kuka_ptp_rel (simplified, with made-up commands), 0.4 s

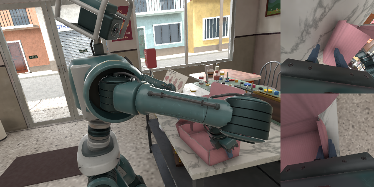R joints 81 44 -114 107 -132 56 -101, 484 -188 29, 40 2 -91, 3 -100 0, 9. L joints 65 52 -90 100 -73 44 -135, 438 111 66, 3 -67 -74, 23 -72 66, 45. Torso joints 444. Base. Camera 14 -673 530, 22 93 -30, 96 -26 -11

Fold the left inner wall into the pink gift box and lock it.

R: PTP_REL {A1 0.01, A2 0.01, A3 -0.01, A4 0.06, A5 -0.04, A6 0.03, A7 0.05}
R: GRIP(0.1)
L: PTP_REL {A1 -1.74, A2 -6.09, A3 3.27, A4 -1.33, A5 2.31, A6 -3.05, A7 -1.79}
L: GRIP(44.8)
